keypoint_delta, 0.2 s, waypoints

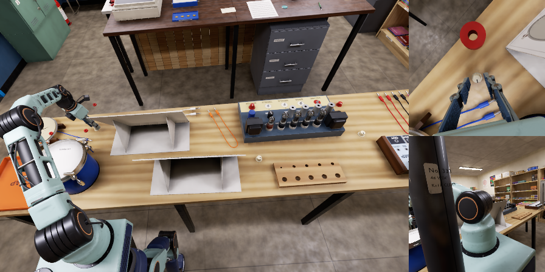R -681 904 734, 7 99 13, 88 0 -48, 40. Base. Camera 945, -5 82 57, 100 6 0

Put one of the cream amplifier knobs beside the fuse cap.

R500511499501500501500500499 B500500500
